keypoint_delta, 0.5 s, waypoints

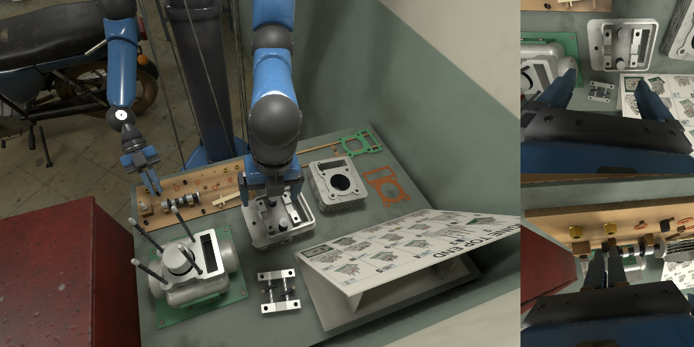R -299 674 378, 40 59 -70, 87 0 50, 10. L 23 500 269, 0 100 0, 99 0 15, 94. Base. Camera 714, 0 84 54, 100 -1 0

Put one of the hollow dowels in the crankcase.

R507343391544497522523497519 L500500500 B500500500
